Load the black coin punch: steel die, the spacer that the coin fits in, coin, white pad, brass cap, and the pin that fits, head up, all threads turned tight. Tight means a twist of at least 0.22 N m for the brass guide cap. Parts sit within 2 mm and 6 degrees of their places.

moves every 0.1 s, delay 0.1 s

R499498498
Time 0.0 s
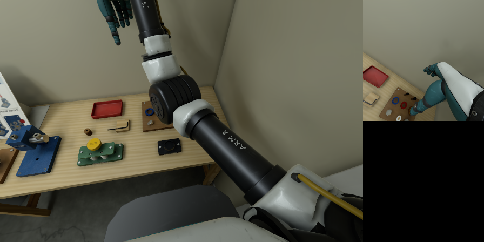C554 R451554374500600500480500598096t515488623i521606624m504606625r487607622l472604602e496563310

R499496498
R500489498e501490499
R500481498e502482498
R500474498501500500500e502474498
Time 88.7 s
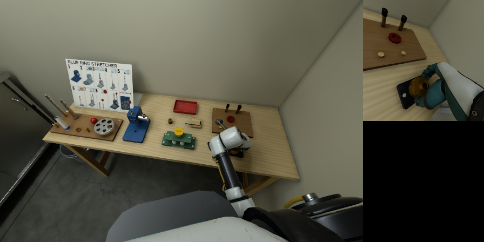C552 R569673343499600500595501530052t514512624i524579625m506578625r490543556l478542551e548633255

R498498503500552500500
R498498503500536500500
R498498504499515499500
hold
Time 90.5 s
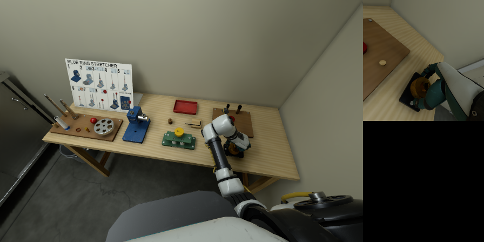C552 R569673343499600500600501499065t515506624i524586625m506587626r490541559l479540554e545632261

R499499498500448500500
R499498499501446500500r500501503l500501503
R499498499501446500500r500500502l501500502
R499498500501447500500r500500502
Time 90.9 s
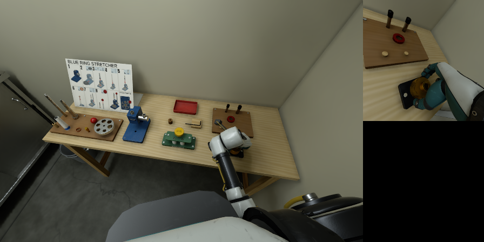C552 R569673343500600499572500569066t515506624i524587625m507587626r490541564l478540558e558632245

R498499500500447500500
R498499500500447501500
R499499499500450501500
R499498499500453501500
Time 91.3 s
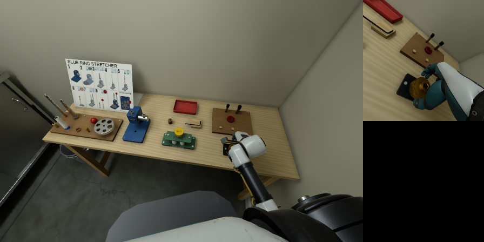C552 R569673343500600499503501600066t515506624i524587625m507587626r490541566l479539559e583623240

R498498500500455501500
R499498500500456501500
R499499500500457501500
R500498501500458500500
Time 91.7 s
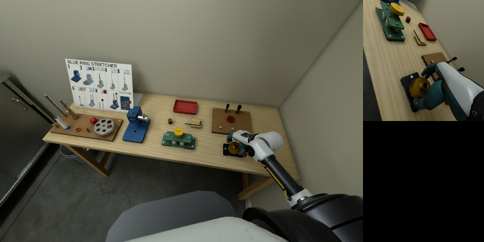C552 R568673343501600500441500581066t515506624i524587625m507587626r490541566l479539559e598612248

R500498501500458500500
R499498500499455501500
R499498500499452501500
R499498500499449500500
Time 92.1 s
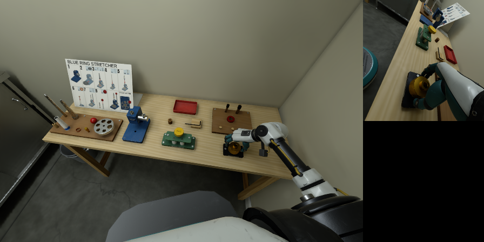C552 R568674343501600501404500529066t515506624i524587625m507587626r490541566l479539559e595612263

R499498500499447500500
R498497499499460501500
R498497499498482501500
R499498499499495500500
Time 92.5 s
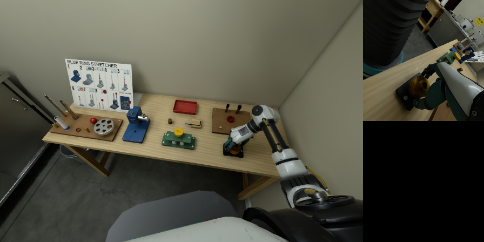C552 R568673342499600501406500467066t515506624i524587625m507587626r490541566l479539559e584615276

hold
Rt500502500i500498500m500499500
R499498498499501499500t500506500i500494500m500495500
hold
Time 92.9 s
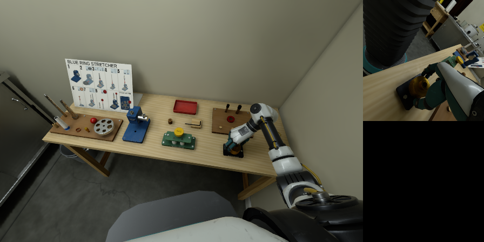C552 R568673342500600500406500465064t515507624i524586625m507587626r490541566l479539559e583616277

R499499499500502499500t500505500i500495500m500495500
R499499499t500504500i500495500m500495500
R499498498500506500500t500499500i500500501m500495500
R499498498500513500500t500501500i500499500m500499499
